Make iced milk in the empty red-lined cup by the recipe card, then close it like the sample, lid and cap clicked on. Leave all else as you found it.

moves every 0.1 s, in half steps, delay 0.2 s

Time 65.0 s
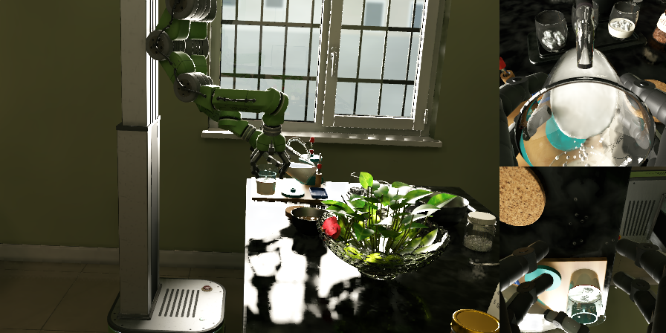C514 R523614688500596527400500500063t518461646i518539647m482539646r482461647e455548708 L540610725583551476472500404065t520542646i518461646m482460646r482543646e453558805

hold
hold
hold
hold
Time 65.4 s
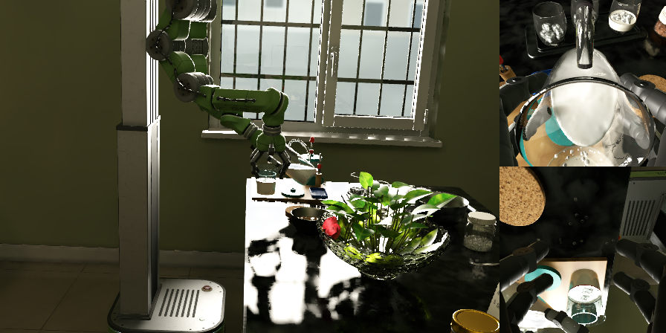C514 R523614688500596527400500500063t518461646i518539647m482539646r482461647e455548708 L540610725581553476472500404065t520542646i518461646m482460646r482543646e453558805

hold
hold
L497494503
hold
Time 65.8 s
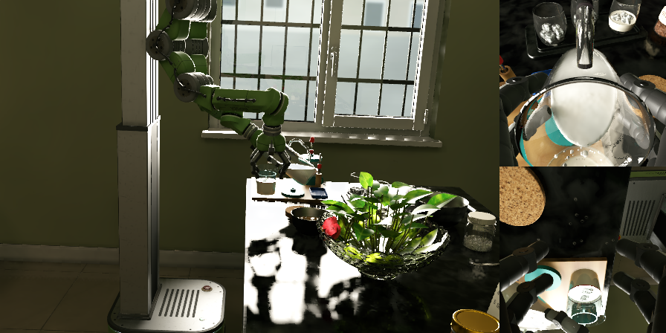C514 R523614688500596527400500500063t518461646i518539647m482539646r482461647e455548708 L540610725581553476472500404065t520542646i518461646m482460646r482543646e453558805

hold
hold
hold
hold
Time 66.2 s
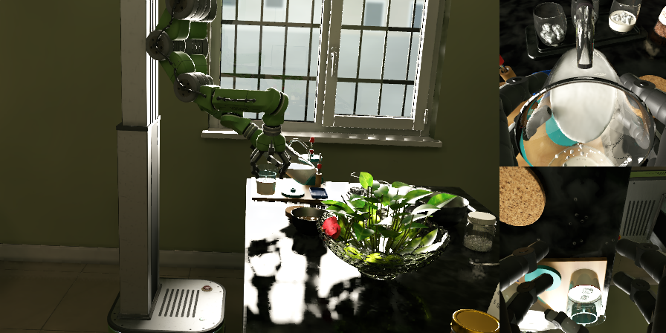C514 R523614688500596527400500500063t518461646i518539647m482539646r482461647e455548708 L540610725581553476472500404065t520542646i518461646m482460646r482543646e453558805

hold
hold
hold
hold
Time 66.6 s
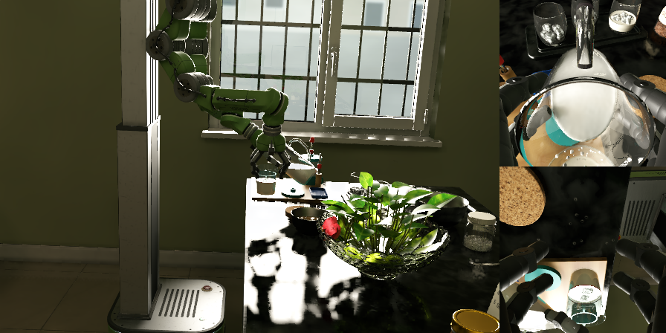C514 R523614688500596527400500500063t518461646i518539647m482539646r482461647e455548708 L540610725581553476472500404065t520542646i518461646m482460646r482543646e453558805

hold
Rt500494500i500506500m500506500r500494500 L500494500501500504500
R497498503t500489500i500511500m500511500r500489500 L504490501504500511500
R499496512498502500500t500484500i500516500m500516500r500484500 L510480502506498520500
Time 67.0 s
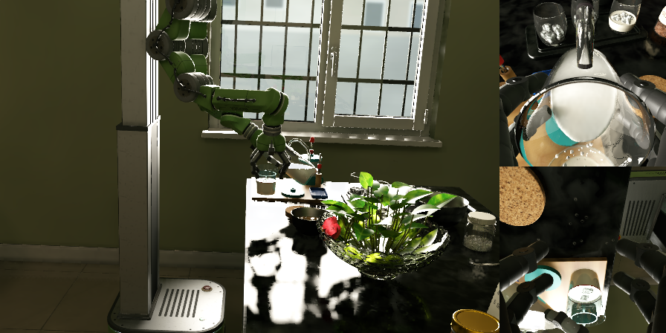C514 R523614688500596527400500500063t518461646i518539647m482539646r482461647e455548708 L540610725581553476472500404065t520542646i518461646m482460646r482543646e453558805

R503494523496504499500i500513500m500513500r500487500 L511472505506498526500
R507492539494508501500t500493500 L514458518506496528500
R510488556489510502500 L516444537504492526500
R512486571487512501500 L516428553502488519500
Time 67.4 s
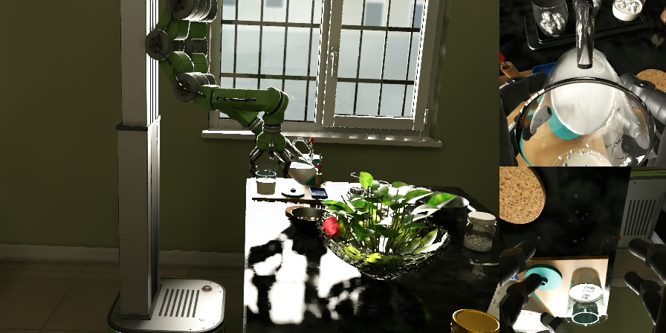C514 R523613690501597526400500502092t518446647i518553647m482553647r482447647e454548709 L542608725572566479473500404065t520542646i518461646m482460646r482543646e455556802

R515484577487514501500 L516420565501486515500
R512486579485514501500 L516416572501486513500
R511486576485514501500 L518414574502484511500
R502486572487514501500 L518416572502484511500
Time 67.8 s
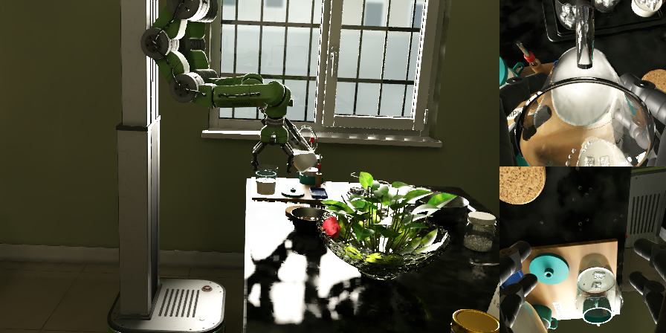C514 R527611706501599515401499512097t518444647i518556647m482556647r482444647e450548711 L546593737560579487481498402065t520542646i518461646m482460646r482543646e457550803

R490486570489512502500 L518416572503484513500
R476488560489510502500 L516416572503482513500
R468490550492510500500 L516416572501482513500
R471492536496508501500 L518416572501484513500
